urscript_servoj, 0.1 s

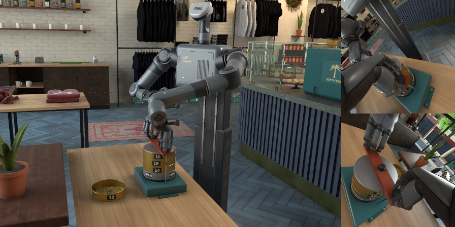R joints 11 44 -66 132 -10 -86 79, 389 -78 226, 1 0 -100, 100 -5 1, 29, tips 16 23 124, 25 68 125, 6 69 125, -14 62 121. L joints 70 38 -81 76 117 -86 -113, 507 91 227, 0 0 -100, 93 36 0, 29, tips 15 -23 124, 25 -68 125, 6 -69 125, -14 -62 121. Torso joints 846. Base. Camera 1703 959 746, -79 -56 -23, -58 81 2
servoj([0.1942, 0.7731, -1.1473, 2.3039, -0.1701, -1.5013, 1.3776]) # right
rq_move(179) # right
set_thumb([0.016, 0.023, 0.124]) # right
set_index([0.025, 0.068, 0.125]) # right
set_middle([0.006, 0.069, 0.125]) # right
set_ring([-0.014, 0.062, 0.121]) # right
servoj([1.2278, 0.6556, -1.4170, 1.3248, 2.0501, -1.5011, -1.9662]) # left
rq_move(178) # left
set_thumb([0.015, -0.023, 0.124]) # left
set_index([0.025, -0.068, 0.125]) # left
set_middle([0.006, -0.069, 0.125]) # left
set_ring([-0.014, -0.062, 0.121]) # left
set_torso([0.846])
set_base([0.000, 0.000, 0.0000])

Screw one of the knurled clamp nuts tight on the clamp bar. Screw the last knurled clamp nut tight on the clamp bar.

servoj([0.2615, 1.0007, -1.1541, 2.3672, 0.0229, -1.1335, 1.0926]) # right
rq_move(143) # right
set_thumb([0.016, 0.015, 0.123]) # right
set_index([0.026, 0.077, 0.125]) # right
set_middle([0.006, 0.077, 0.125]) # right
set_ring([-0.015, 0.073, 0.121]) # right
servoj([1.1746, 0.7872, -1.3857, 1.4543, 2.0826, -1.2761, -1.6569]) # left
rq_move(144) # left
set_thumb([0.017, -0.015, 0.123]) # left
set_index([0.026, -0.076, 0.125]) # left
set_middle([0.006, -0.077, 0.125]) # left
set_ring([-0.015, -0.073, 0.121]) # left
set_base([0.000, 0.000, -0.0003])
